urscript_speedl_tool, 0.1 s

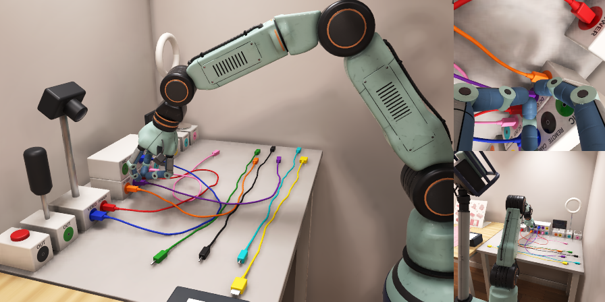R -206 385 879, -41 90 15, -85 -44 29, 10, tips 0 -10 133, 13 7 144, -13 7 144. Base. Camera 446, -1 35 94, 100 2 0

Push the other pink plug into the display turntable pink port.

speedl(in_tool([-0.106, -0.021, -0.089, -0.08, -0.26, 0.61]), a=5)
rq_move(233)
set_thumb([0.000, 0.000, 0.000])
set_index([0.000, 0.000, 0.000])
set_middle([0.000, 0.000, 0.000])
set_base([0.000, 0.000, 0.00])
